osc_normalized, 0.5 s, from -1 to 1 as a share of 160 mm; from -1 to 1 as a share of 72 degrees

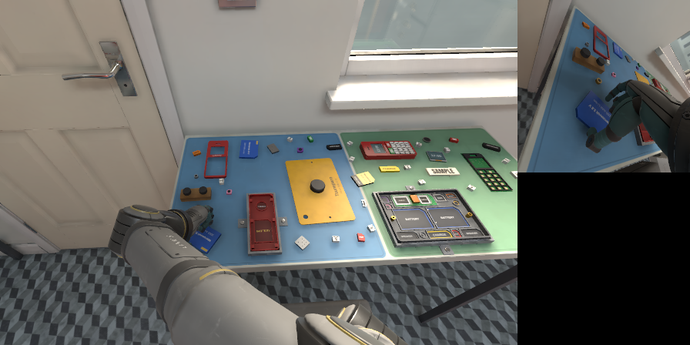R 303 273 810, 0 0 -100, 84 -54 0, 38, tips 13 4 96, 13 75 97, 5 36 62. Base. Head -3 48. Camera 18 155 1325, 67 -4 -74, -5 -100 0

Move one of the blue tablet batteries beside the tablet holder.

[-0.002, 0.002, -0.019, 0.000, 0.000, 0.000, 0.08, 0.000, 0.010, -0.012, 0.000, -0.016, -0.016, 0.000, 0.000, 0.000, 0.000, 0.000, 0.000, 0.000, 0.000]
